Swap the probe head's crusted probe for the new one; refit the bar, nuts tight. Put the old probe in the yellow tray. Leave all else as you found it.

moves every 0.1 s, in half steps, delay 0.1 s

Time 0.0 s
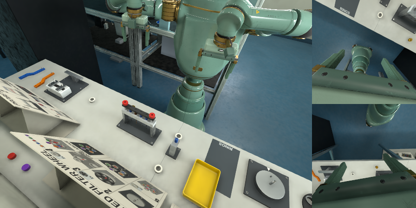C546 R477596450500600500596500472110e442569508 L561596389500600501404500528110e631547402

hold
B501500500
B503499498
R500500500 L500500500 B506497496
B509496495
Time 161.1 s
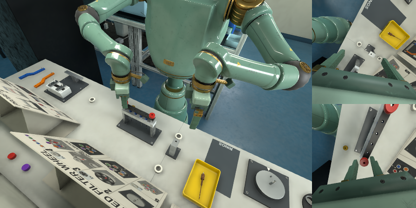C546 R473624369500600500526500403031e431564429 L539611346500600500488500401110e609570357

R499500502500394500500e505524504
R499500502500394500500
R500500500500394500500
R500498500500392500500
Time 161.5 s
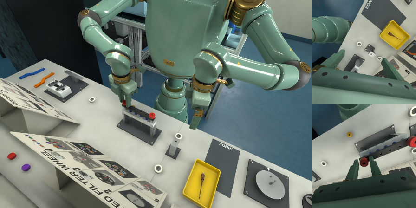C546 R473624369500600500588500452031e432568429 L539611346500600500488500401110e609570357

R500500500500394500500
R501500503500394500500
R501500503500394500500e507522505
R500500500500394500500
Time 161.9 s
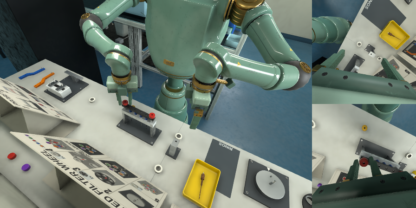C546 R473624369500600500595500532031e433572430 L539611346500600500488500401110e609570357

R500500500498394499500
R502498501498394499500
R499498502500394500500
R499500502500392500500e511520505
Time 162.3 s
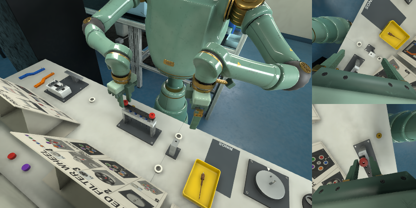C546 R473624369500600500542500591031e434575431 L539611346500600500488500401110e609570357

R500500500500392500500
R500500500498394499500
R502500501498394499500
R501500503500394500500
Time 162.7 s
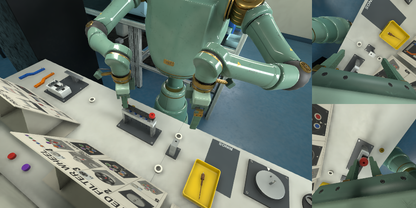C546 R473624369501600500462500592031e437579432 L539611346500600500488500401110e609570357

R499500502500394500500e512518503
R500498500498394499500
R499500502498394499500
R499500502500394500500
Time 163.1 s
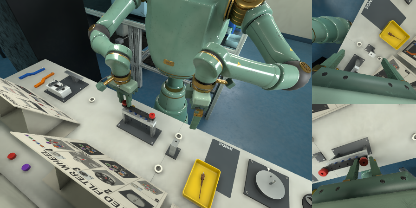C546 R473624369500600500407500536031e439582432 L539611346500600500488500401110e609570357

R502500501500392500500e514518502
R502498501498392499500
R500500500498394499500
R499500502500394500500
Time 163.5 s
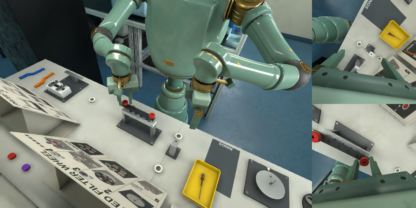C546 R474624369500600500410500456031e441586433 L539611346500600500488500401110e609570357

R499500502500400500500e514516502
R500500500500440500500
R502498501500480500500
hold
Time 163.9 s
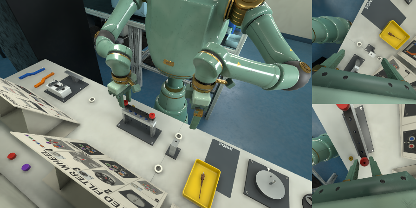C546 R473624369500600500449500414031e443588433 L539611346500600500488500401110e609570357

hold
R500500500500546500469
R500500500500590500500
R503500503500604500500
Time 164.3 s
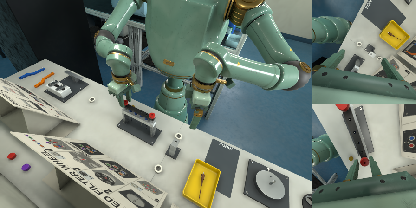C546 R473624369500600500430500428021e442586433 L539611346500600500488500401110e609570357

R501500503500608500500e492488499
R501500503500608500500
R501500503500606500500
R501500503502608501500
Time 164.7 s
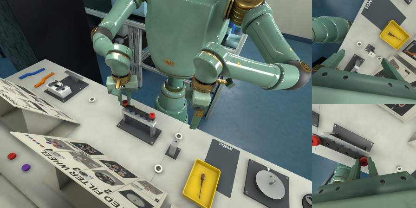C546 R473624369500600500400500502021e439583433 L539611346500600500488500401110e609570357

R501500503502606501500e491488496
R501500503502608501500
R501500503502606501500
R501500503502606501500
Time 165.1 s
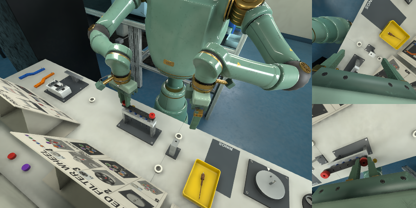C546 R473624369500600500433500574021e437580432 L539611346500600500488500401110e609570357

R501500503502606501500e494488498
R501500503502606501500
R501500503502606501500
R501500503502608501500
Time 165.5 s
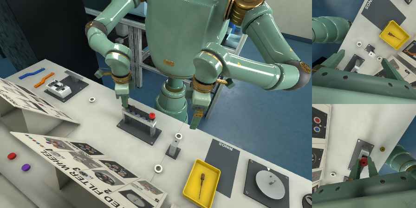C546 R473624369500600499508501600021e435576431 L539611346500600500488500401110e609570357

R501500503502606501500
R501500503502606501500
R501500503503606499500e497488497
R501500503503608499500
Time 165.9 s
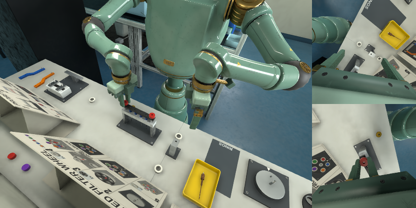C546 R473624369500600499578501562021e434573431 L539611346500600500488500401110e609570357

R501500503502608501500
R501500503502606501500
R503500503503606499500
R503500503500608500500e497488497
